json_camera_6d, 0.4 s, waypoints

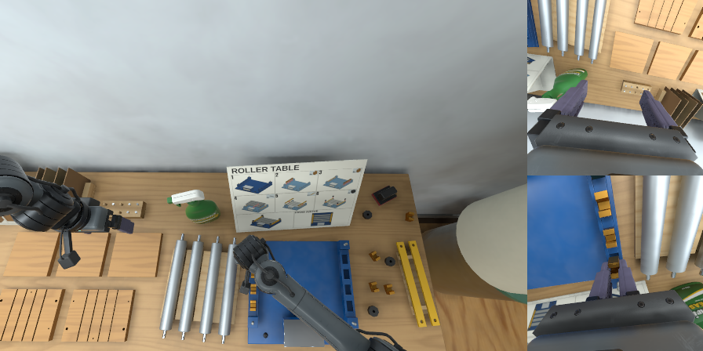R -33 269 842, 1 36 93, -100 0 0, 17. L -390 131 649, 0 37 93, -100 0 0, 94. Base. Head 0 69. Camera 964, 0 -36 -93
{"right": {"position": [-0.033, 0.269, 0.842], "rotation": [0.001, 0.932, -0.363, -1.000, 0.003, 0.004], "gripper": 0.017}, "left": {"position": [-0.390, 0.131, 0.649], "rotation": [0.003, 0.930, -0.367, -1.000, 0.001, -0.004], "gripper": 0.094}, "base": [0.000, 0.000, 0.000], "head": [0.001, 1.198]}

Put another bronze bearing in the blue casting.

{"right": {"position": [-0.032, 0.272, 0.848], "rotation": [-0.002, 0.932, -0.362, -1.000, -0.001, 0.003], "gripper": 0.008}, "left": {"position": [-0.389, 0.132, 0.649], "rotation": [0.003, 0.930, -0.367, -1.000, 0.002, -0.003], "gripper": 0.094}, "base": [0.000, 0.000, 0.000], "head": [0.001, 1.198]}
